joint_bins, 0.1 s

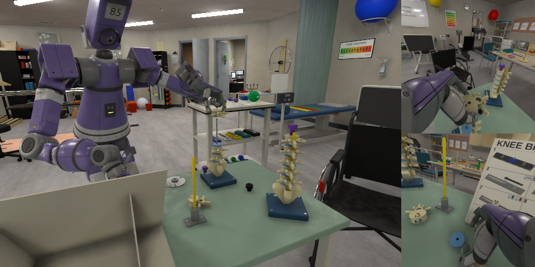R joints 39 26 -36 95 15 -54 59, 530 -94 38, 8 38 -92, 98 -21 0, 28, tips 17 17 106, 16 77 108, 6 43 74, -10 40 66. L joints 60 55 -32 130 27 -100 114, 514 262 317, 50 -29 -81, -49 -87 1, 25, tips 15 -19 124, 15 -73 125, 6 -45 63, -10 -43 56. Torso joints 472. Base. Camera 1121 -370 473, -72 64 -28, 67 74 -2

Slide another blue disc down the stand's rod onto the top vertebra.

128 128 128 128 128 128 128 73 128 128 128 128 128 128 128 128 128 128 128 128 125 129 129 128 128 133 127 25 128 128 128 128 128 128 128 128 128 128 128 128 128 128 128 128
